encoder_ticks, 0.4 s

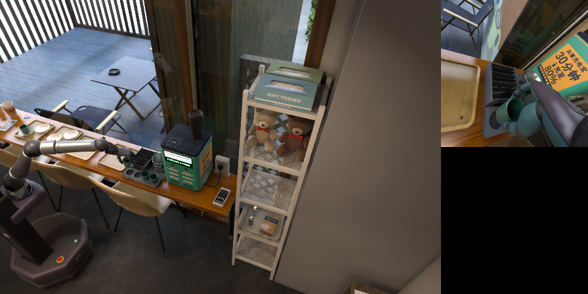R joints 64 41 11 58 9 48 -28, 463 -542 131, 0 1 -100, 83 -56 -1, 45, tips 15 15 124, 24 74 125, 6 75 125, -10 43 56, -22 41 51. Torso joints 470. Base. Camera -526 -1589 1474, 68 27 -68, 37 -93 0
2778,2516,2173,2703,2156,2597,1726,45,15,15,124,24,74,125,6,75,125,-10,43,56,-22,41,51,470,0,0,2048

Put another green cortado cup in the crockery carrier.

2802,2643,2167,2504,2158,2671,1701,30,17,43,118,23,62,123,6,60,120,-11,43,56,-21,41,51,470,0,0,2048
